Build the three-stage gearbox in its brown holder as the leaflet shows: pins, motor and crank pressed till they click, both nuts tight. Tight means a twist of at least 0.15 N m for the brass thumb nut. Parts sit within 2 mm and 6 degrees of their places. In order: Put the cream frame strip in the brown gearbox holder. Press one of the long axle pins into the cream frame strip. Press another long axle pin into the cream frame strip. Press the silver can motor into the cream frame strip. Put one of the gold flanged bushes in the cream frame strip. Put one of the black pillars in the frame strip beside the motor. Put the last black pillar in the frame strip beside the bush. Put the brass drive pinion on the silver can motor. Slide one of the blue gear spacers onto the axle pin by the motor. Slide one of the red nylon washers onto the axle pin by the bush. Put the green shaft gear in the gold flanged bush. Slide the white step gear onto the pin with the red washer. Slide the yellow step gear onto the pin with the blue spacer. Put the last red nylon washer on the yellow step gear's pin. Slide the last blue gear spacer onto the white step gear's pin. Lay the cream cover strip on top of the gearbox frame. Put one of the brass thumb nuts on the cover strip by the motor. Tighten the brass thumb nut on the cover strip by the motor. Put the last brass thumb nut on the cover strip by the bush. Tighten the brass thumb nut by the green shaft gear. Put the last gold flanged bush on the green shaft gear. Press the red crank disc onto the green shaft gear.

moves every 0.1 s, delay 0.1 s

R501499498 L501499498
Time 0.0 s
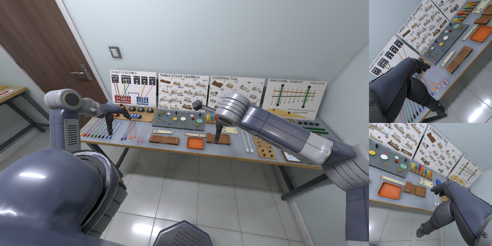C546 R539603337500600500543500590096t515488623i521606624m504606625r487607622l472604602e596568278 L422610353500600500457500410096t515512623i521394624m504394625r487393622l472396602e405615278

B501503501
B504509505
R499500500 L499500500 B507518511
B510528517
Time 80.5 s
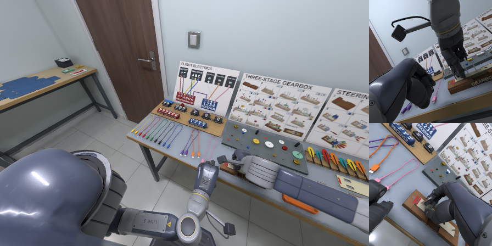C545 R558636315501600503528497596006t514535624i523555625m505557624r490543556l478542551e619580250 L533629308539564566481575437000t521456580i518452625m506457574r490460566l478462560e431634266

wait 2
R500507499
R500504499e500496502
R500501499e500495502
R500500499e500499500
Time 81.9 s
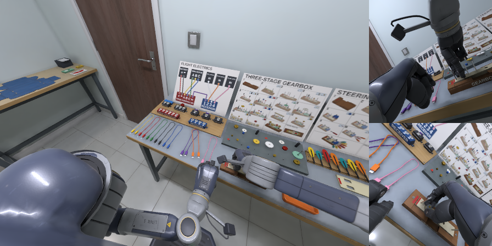C546 R558636314501600502529498596008t514535624i524557626m505559625r490543556l478542551e619579250 L533629307539565566481575437000t521456580i518452625m506457574r490460566l478462560e431634266

Rt500497500i500503500m500504500
Rt500496500i500504500m500505500
Rt500494500i500508500m500507500r500498504l500498503
Rt501496500i500506500m501503500r500499504l500499503
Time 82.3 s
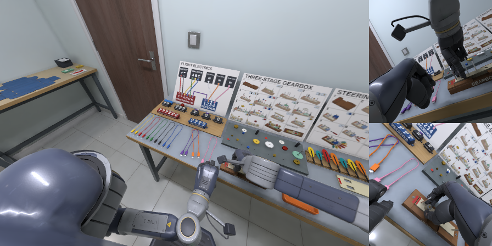C546 R558636314501600501529498596017t514530624i524562626m505564625r490543556l478542551e619579250 L533629307539565566481575437000t521456580i518452625m506457574r490460566l478462560e431634265

Rr500498507l501498506
Rr500500504l501499503
Rr500500504l501498504
Rr500500502l501499503
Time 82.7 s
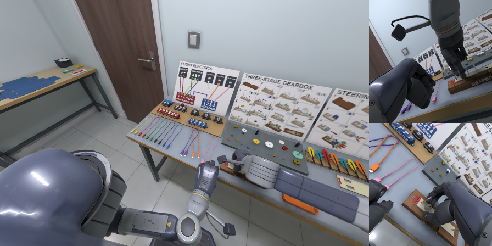C546 R558636314501600501529498596022t515528624i524565626m506565625r490541563l479539556e619579250 L533629307539565566481575437000t521456580i518452625m506457574r490460566l478462560e431634266

Rr500500502
Rr500500502
Rr500499501l500500501
R499498499r500499501
R499493499r500499501
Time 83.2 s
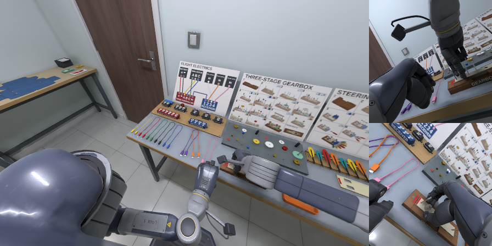C546 R557636314501600501529498596022t515528624i524565626m506565625r490541565l479539559e619579250 L533629307539565566481575437000t521456580i518452625m506457574r490460566l478462560e431634265

R500486499
R500478500
R499474499e502485502
R499475499
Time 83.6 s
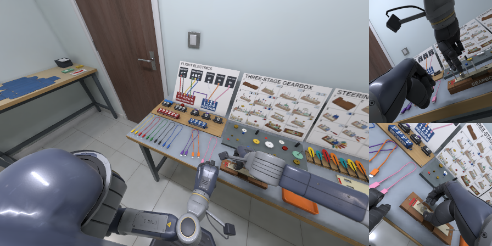C546 R558627314501600502529498596022t515528624i524565626m506565625r490540566l479539560e619574250 L533629307539565566481575437000t521456580i518452625m506457574r490460566l478462560e431634266

R500478500500499500500
R501483503
R502488507500499500500
R504494512500498500500
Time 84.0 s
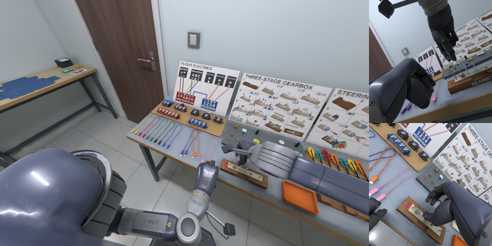C546 R558620315501600502527498596022t515528624i524565626m506565625r490540566l479539560e620571251 L533629307539565566481575437000t521456580i518452625m506457574r490460566l478462560e431634266

R507497516501498500500
R510499521501498500500e499497501
R510500525501498500500e499495503
R509499524501498500500e498499504
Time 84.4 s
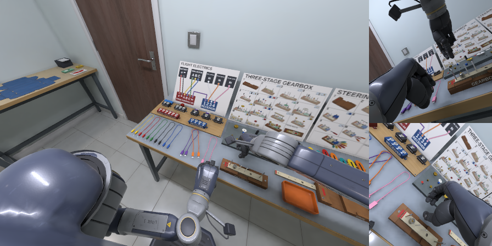C546 R562619325501600502524498597022t515528624i524565626m506565625r490540566l479539560e619569251 L533629307539565566481575437000t521456580i518452625m506457574r490460566l478462560e431634266

R507499519500498500500
R504499510
hold
hold
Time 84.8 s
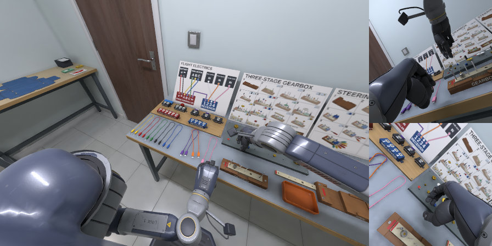C546 R564619330501600502522498597022t515528624i524565626m506565625r490540566l479539560e619570252 L533629307539565566481575437000t521456580i518452625m506457574r490460566l478462560e431634265

hold
Rt500499500i500502500
Rt500491502i499512502m499494496
Rt499476502i497526502m499480476
Rt500466500i494531500m499478459
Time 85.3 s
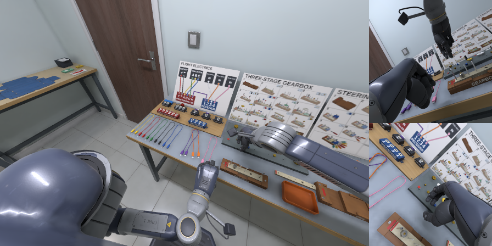C546 R564619330501600502523498597028t515524625i523572627m506562623r490540566l479539560e619570252 L533629307539565566481575437000t521456580i518452625m506457574r490460566l478462560e431634265

Rt500468497i495528497m501486460
Ri494516496m501498476
Rm501499490
Rm500500495
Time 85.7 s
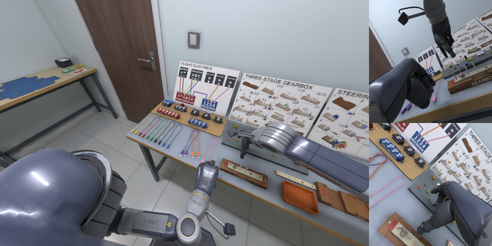C546 R564619330501600502523498597069t515489623i517603625m506543579r490540566l479539560e619570252 L533629307539565566481575437000t521456580i518452625m506457574r490460566l478462560e431634265

Rm500500496
R501501502501499500500t500511501i499493501
R504504510501498500500t500516501i500488502
R507507518500496500500t500515499i500488501
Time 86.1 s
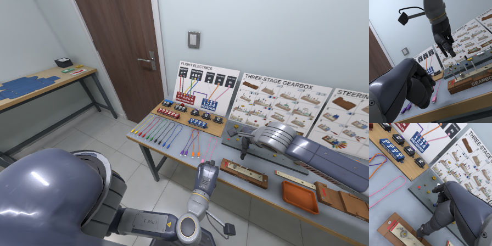C546 R565620331501600503521497598064t515493624i515601625m506543575r490540566l479539560e619571252 L533629307539565566481575437000t521456580i518452625m506457574r490460566l478462560e431634266

R511509526500494500500t500511493i500488494e497503505
R512511530501494500500t501512485i500489489e497504505
R512510530502494500500t501511485i501488483e496506506
R511509526502494500500t501510488i501490487
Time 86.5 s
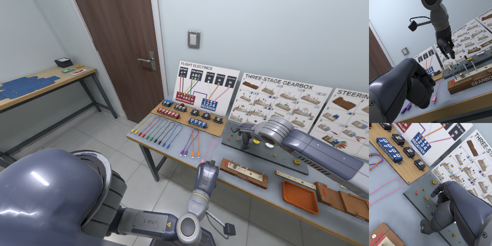C546 R569624343500600503513497599037t516512615i515584618m506543575r490540566l479539560e617573255 L533629307539565566481575437000t521456580i518452625m506457574r490460566l478462560e431634265

R509508521501495500500t501511495i501490493
R507507516501496500500i501490498
R505508512501497500500t501510500i501490500
R504509509501498500500t500500499i500498499m500500499
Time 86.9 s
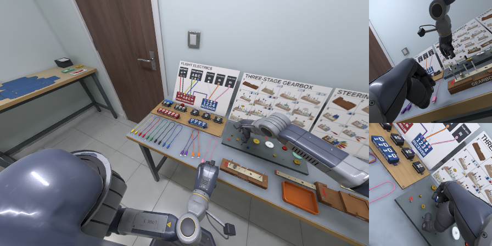C546 R573628351500600504506496600019t517523607i517571608m506543575r490540566l479539560e615575257 L533629307539565566481575437000t521456580i518452625m506457574r490460566l478462560e431634265

R503511507501498500500t499495500i500499500
R501513505501498500500t500502500i500498500
R500514502t500501499i501495499r500500499e498506501
R500512501500499499500t501500500i500499500m500500501r499500500e499503500
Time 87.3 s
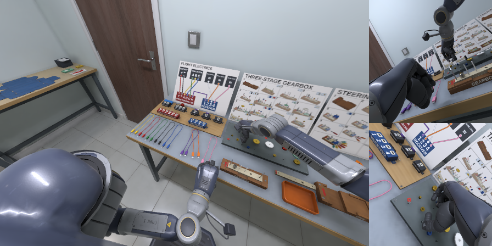C546 R574633355500600505503495600016t516524607i517567608m506543574r490540566l479539560e614578258 L533629307539565566481575437000t521456580i518452625m506457574r490460566l478462560e431634265

R500506500t501503500i500499500r500500501
Rt500504499i500496499m500500499r500500499l500500499
Rt500501500i500499500m500501500r501500500l500501500
Rt500501499i500498499
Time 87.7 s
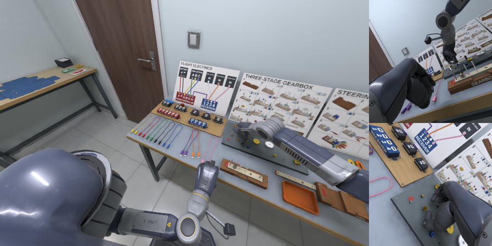C546 R575636355500600505502495600011t517528606i518564607m506543574r490540566l479539559e614579258 L533629307539565566481575437000t521456580i518452625m506457574r490460566l478462560e431634265

R500502499t500500501i500501501m500500501r500500501l500500501
R500508499t500502500i500498500r499500500l501500500
R500512499t501505499i501495499m500500497r499500498l500500498
R500512499t501501500i500501500m500501500r500501500l501500500
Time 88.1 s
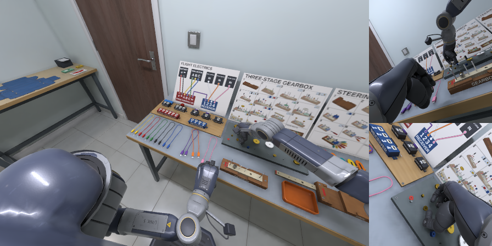C546 R575638355500600505503495600010t517528606i518564607m506543574r490540566l479539560e613580258 L533629307539565566481575437000t521456580i518452625m506457574r490460566l478462560e431634265

R500510499m500500501r500500501
R500506499t500498501m500500502l500500501
R500503500
hold
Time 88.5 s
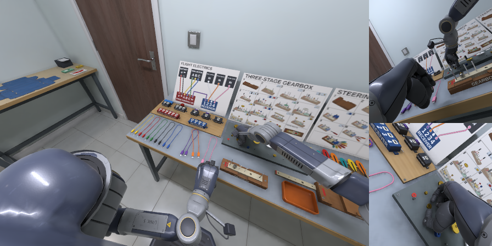C546 R575642355500600505503495600010t518529606i518565607m506544574r490540566l479539560e613582258 L533629307539565566481575437000t521456580i518452625m506457574r490460566l478462560e431634265

R499500499
hold
hold
Rt499505500i500495500
hold
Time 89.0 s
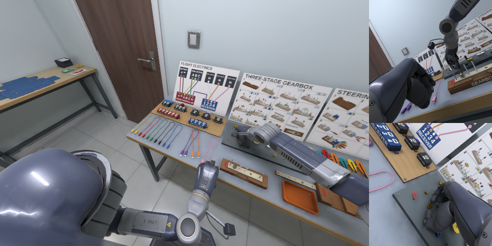C546 R575642355500600505503495600010t518529607i518565608m506544574r490540566l478539560e613582258 L533629307539565566481575437000t521456580i518452625m506457574r490460566l478462560e431634265

Rt500505500
Ri500495500
Ri501495500
Rt500501500i501495500
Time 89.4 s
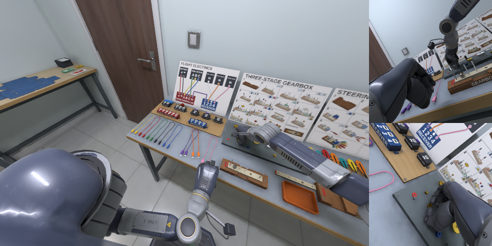C546 R575642355500600505503495600002t518534607i518559608m506544574r490540566l478539560e613582258 L533629307539565566481575437000t521456580i518452625m506457574r490460566l478462560e431634265

Rt500498499i500499499
Rt500501498i500499498m500500498r500501498l500500498
Rm500500497r500500497
Rt500503499i500497499m500500497l501500497
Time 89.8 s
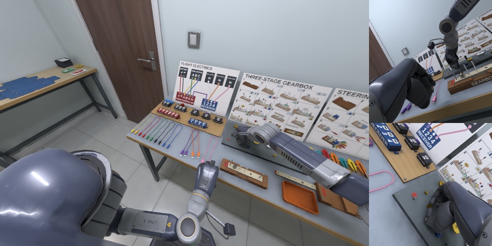C546 R575642355500600505503495600002t518534605i518558607m506544573r490540565l478539558e613582258 L533629307539565566481575437000t521456580i518452625m506457574r490460566l478462560e431634265

Rt500502500m500500497r500500497
Rm500500497r500500497l501501498
Rm500500497l500501498
R499499499m500500497r500501498
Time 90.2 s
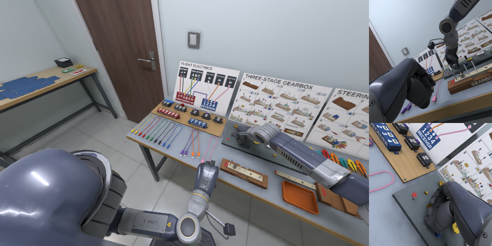C546 R575642355500600505503495600002t518534606i518557608m506544569r490540562l479540556e613582258 L533629307539565566481575437000t521456580i518452625m506457574r490460566l478462560e431634265

R499495499l500500499
R500491499
R500488500e502492500
R500486500e502492500
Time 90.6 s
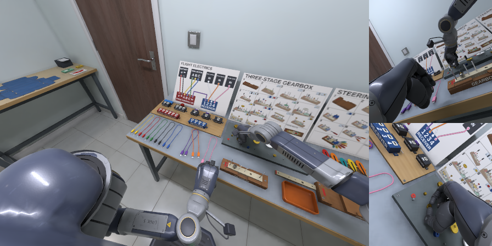C546 R575639355500600505503495600002t518534606i518557608m506544567r490541560l479540555e613581258 L533629307539565566481575437000t521456580i518452625m506457574r490460566l478462560e431634265

R499482499e502489501
R499478498500499500500
R499478494
R499481488500499501500
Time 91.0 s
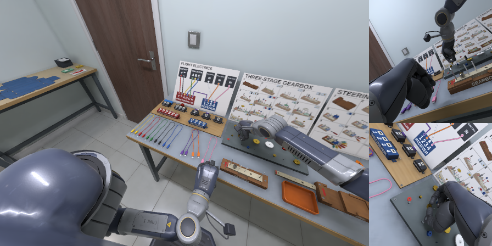C546 R575631354500600505502495600002t518534606i518557608m506544567r490541560l479540555e615576257 L533629307539565566481575437000t521456580i518452625m506457574r490460566l478462560e431634265

R499487480
R500492472500499500500e512496480
R499494463500498500500e515494473
R499494456499498500500
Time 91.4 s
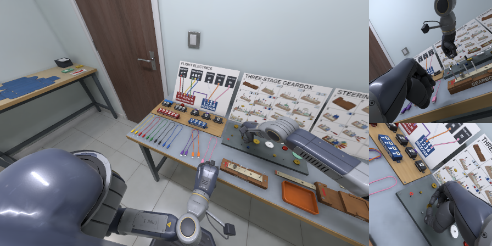C546 R575627342500600505500495600002t518534606i518557608m506544567r490541560l479540555e620574248 L533629307539565566481575437000t521456580i518452625m506457574r490460566l478462560e431634265

R499493452499498500500
R498493451499498500500
R498495451499498501500e511498460
R499497454499498501500e507496463
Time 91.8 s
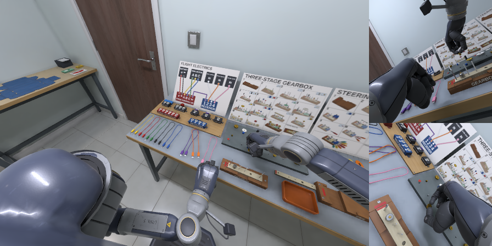C546 R574624322499600505497495600002t518534606i518557608m506544567r490541560l479540555e626573232 L533629307539565566481575437000t521456580i518452625m506457574r490460566l478462560e431634266

R499499460
R498502468499499500500
R498508478499499500500
R499514487499499500500
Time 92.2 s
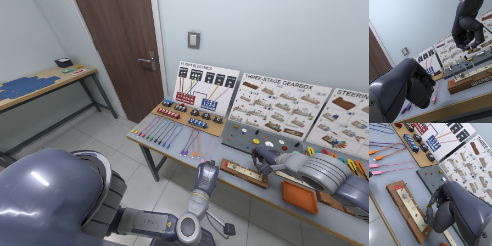C546 R574625308499600504496496600002t518534606i518557608m506544567r490541560l479540555e627575220 L533629307539565566481575437000t521456580i518452625m506457574r490460566l478462560e431634266

R499522494499498500500
R499525499
R500522500e498511499
R499515499
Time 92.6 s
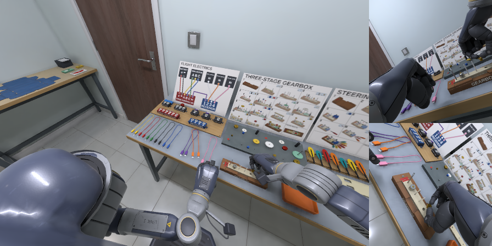C546 R574635306499600503494496600002t518534606i518557608m506544567r490541560l479540555e626580217 L533629307539565566481575437000t521456580i518452625m506457574r490460566l478462560e431634266

R499507499
hold
hold
R499500500499500495500
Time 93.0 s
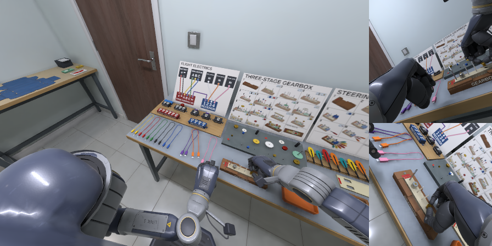C546 R574637306499600503494496600002t518534606i518557608m506544567r490541560l479540555e626581217 L533629307539565566481575437000t521456580i518452625m506457574r490460566l478462560e431634266

R499501500498500489500
R498501501498501487500
R498501501498501487500
R498501500497500487500
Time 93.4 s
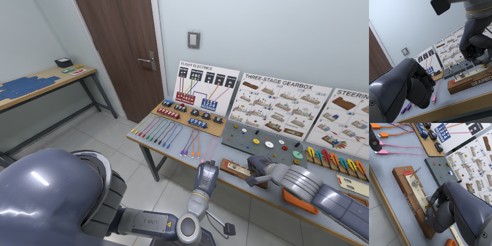C546 R575638307516599500494500600002t518534606i518557608m506544567r490541560l479540555e626580226 L533629307539565566481575437000t521456580i518452625m506457574r490460566l478462560e431634266

R498501500498500488500
R498501500499500492500
R498502499e499497508
hold
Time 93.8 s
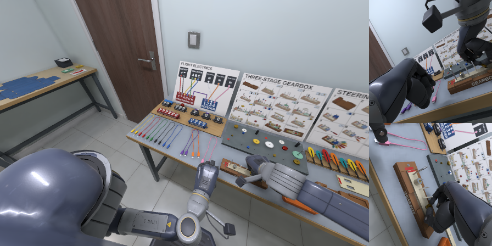C546 R575639307528596498495503600002t518534606i518557608m506544567r490541560l479540555e625579234 L533629307539565566481575437000t521456580i518452625m506457574r490460566l478462560e431634265

R499501499
hold
R498500500500500502500
R499500499499500508500
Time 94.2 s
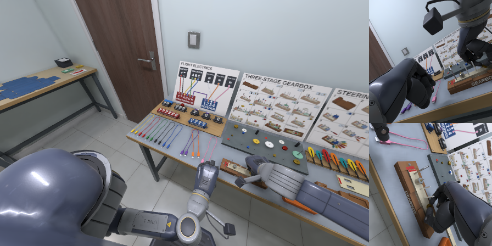C546 R574639307526596498494503600002t517534606i518557608m506544567r490541560l479540555e625579234 L533629307539565566481575437000t521456580i518452625m506457574r490460566l478462560e431634266

R502500499499500514500
R503500499499500518500
R503501500499500518500
R502500500500500511500
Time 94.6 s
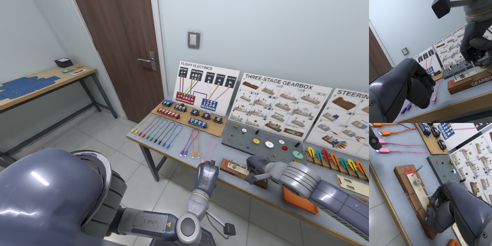C546 R575640307503600496493504600002t518534606i518557608m506544567r490541560l479540555e626581223 L533629307539565566481575437000t521456580i518452625m506457574r490460566l478462560e431634266

R500500500t500502499
hold
Rm500500501
hold
